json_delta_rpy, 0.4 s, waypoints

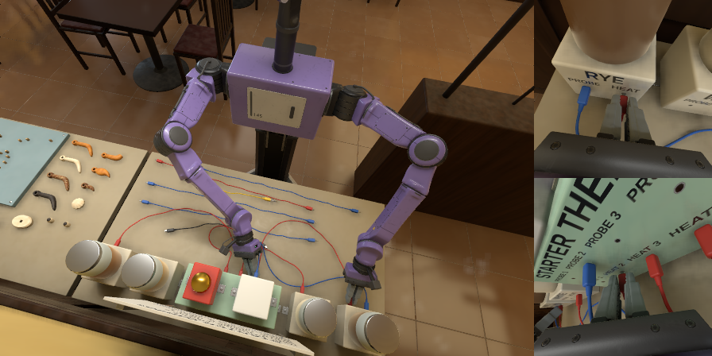R 632 49 56, 72 44 -54, -1 -77 -64, 12. L 636 399 58, 71 0 -70, -1 -100 0, 12. Base. Camera 745 72 993, -47 -6 -88, -21 98 5

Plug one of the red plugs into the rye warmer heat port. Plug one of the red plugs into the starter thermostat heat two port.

{"right": {"position": {"x": 13.6, "y": 0.5, "z": -1.9}, "rotation": {"roll": 0.0, "pitch": -1.0, "yaw": -1.1}, "grip": 0.00}, "left": {"position": {"x": 13.3, "y": 0.6, "z": -2.1}, "rotation": {"roll": -0.2, "pitch": -1.3, "yaw": 0.0}, "grip": 0.00}, "base": {"forward": -0.1, "left": 0.0, "turn_left": 0.0}}
